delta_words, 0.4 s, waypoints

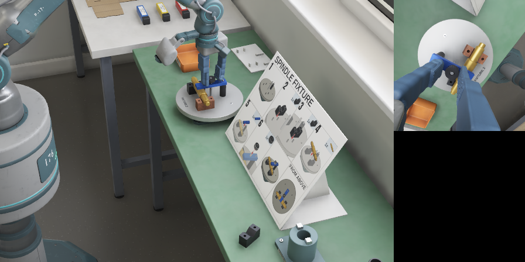R 27 1121 1685, 0 100 -1, -88 0 -48, 33. Base. Camera 1235, 0 62 79, 100 0 0

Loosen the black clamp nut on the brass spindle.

R away 14 cw 55 B500500500
